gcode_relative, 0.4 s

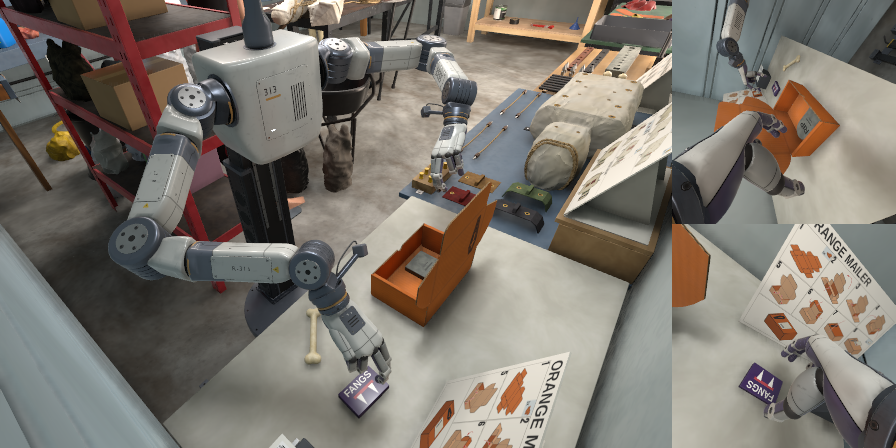R 640 -268 891, 0 -1 -100, 100 1 0, 79, tips 15 0 125, 23 94 126, 6 94 125, -10 40 66, -21 39 59. L 494 234 983, 42 2 -91, -4 100 0, 81, tips 15 1 125, 24 -94 126, 6 -95 125, -10 -40 66, -21 -39 59. Base. Camera 901 -546 1555, -57 51 -65, 70 72 -5

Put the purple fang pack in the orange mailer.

T1 G91 G1 X5.8 Y-6.4 Z-49.9 A0.5 B-0.1 C-1.8 S78.9
